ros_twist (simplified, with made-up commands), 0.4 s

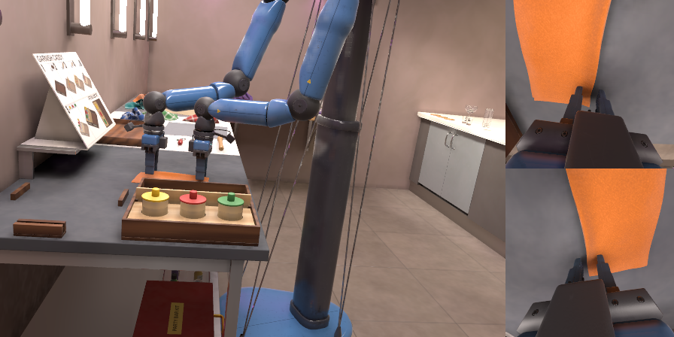R 519 -116 868, 1 0 -100, 44 90 0, 28. L 368 -41 868, 0 0 -100, -45 -89 0, 28. Base. Camera 800 1308 1286, -40 -88 -26, -91 39 10

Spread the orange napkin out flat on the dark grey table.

right_twist: {linear: {x: 0.001, y: 0.000, z: -0.007}, angular: {x: 0.00, y: 0.00, z: 0.00}}
right_gripper: {position: 0.028}
left_twist: {linear: {x: 0.001, y: 0.001, z: -0.006}, angular: {x: 0.00, y: 0.00, z: 0.00}}
left_gripper: {position: 0.029}
cmd_vel: {linear: {x: 0.000, y: 0.000}, angular: {z: 0.000}}
